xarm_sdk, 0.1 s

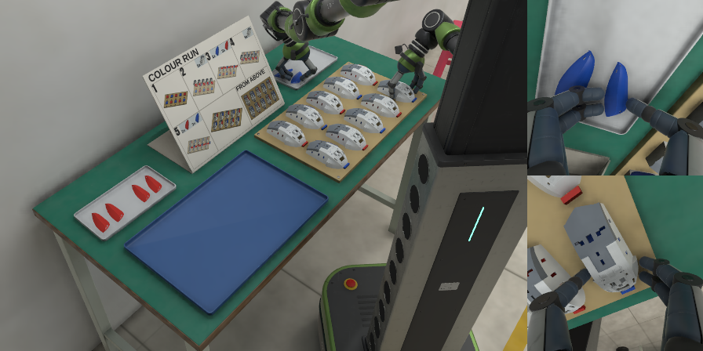R 503 -33 25, 4 2 -100, 41 -91 0, 68, tips 0 -43 146, 12 41 147, -12 42 147. L 626 305 -2, -1 -4 -100, -37 -93 4, 26, tips 0 22 129, 12 -21 130, -12 -21 130. Base. Camera -892 500 1050, 71 -4 -70, -5 -100 0
right.set_servo_cartesian([502.8, -32.8, 25.1, -179.9, -2.3, 24.3])
right.set_gripper_position(456)
right.move_thumb(0.0, -43.2, 145.6)
right.move_index(11.5, 41.5, 146.6)
right.move_middle(-11.5, 41.5, 146.6)
left.set_servo_cartesian([626.5, 305.2, -2.4, 177.8, 0.0, -21.9])
left.set_gripper_position(178)
left.move_thumb(0.0, 22.2, 129.1)
left.move_index(11.5, -21.4, 130.2)
left.move_middle(-11.5, -21.1, 130.1)
base.move(0.0, 0.0, 0.0)

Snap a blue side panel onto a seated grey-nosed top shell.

right.set_servo_cartesian([503.2, -32.5, 25.0, -179.9, -2.3, 24.3])
right.set_gripper_position(459)
left.set_servo_cartesian([625.2, 304.9, -5.4, 177.7, 0.1, -21.9])
left.set_gripper_position(137)
left.move_thumb(0.0, 18.8, 129.6)
left.move_index(11.5, -17.4, 131.2)
left.move_middle(-11.5, -17.7, 130.7)
base.move(0.0, -0.1, 0.0)
